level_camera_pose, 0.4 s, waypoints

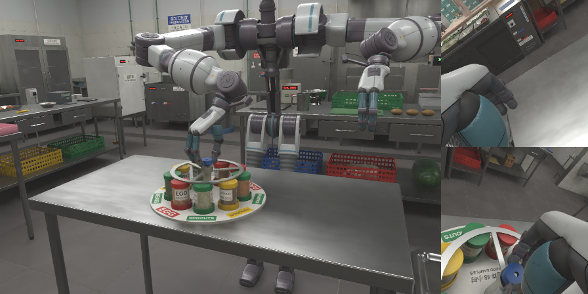R -53 314 1041, 2 100 -1, -88 1 -47, 28, tips 20 33 153, 30 83 154, 5 79 154. L 430 196 1000, 0 100 0, 38 0 92, 75, tips 21 -11 153, 30 -105 155, 6 -106 155. Base. Camera 445, -1 25 97, 100 3 0
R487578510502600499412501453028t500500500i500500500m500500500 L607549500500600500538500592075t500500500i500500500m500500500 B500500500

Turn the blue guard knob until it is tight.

R487578510500600500404500473014t505535488i499477492m501490495 L607549500499600500538501592075
